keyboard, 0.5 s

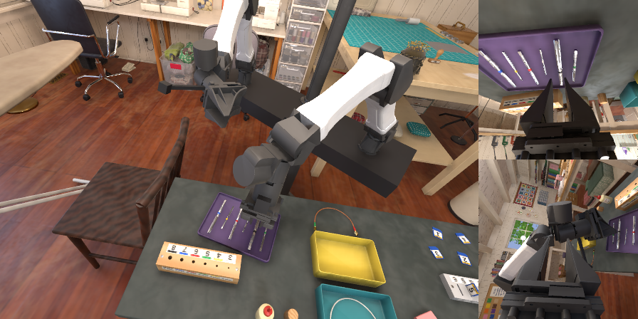R -9 290 404, 52 6 -85, -17 99 -3, 28. L 91 504 274, -16 89 -42, 94 2 -33, 20. Camera 547, 7 72 69, 100 -9 0

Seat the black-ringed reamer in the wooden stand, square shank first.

L> d6 f26 w6 i1 l1
